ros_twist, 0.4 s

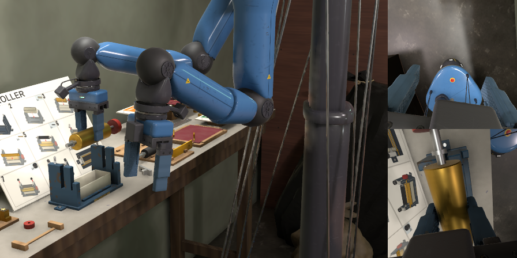R 505 61 163, -1 0 -100, -93 37 1, 44. L 277 458 195, 10 10 -99, 71 -70 0, 94. Camera 38 1598 624, 12 -96 -27, -99 -12 0

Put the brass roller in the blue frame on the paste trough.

right_twist: {linear: {x: 0.024, y: 0.054, z: -0.053}, angular: {x: 0.00, y: 0.00, z: 0.00}}
right_gripper: {position: 0.034}
left_twist: {linear: {x: 0.000, y: 0.000, z: 0.000}, angular: {x: 0.00, y: 0.00, z: 0.00}}
left_gripper: {position: 0.094}
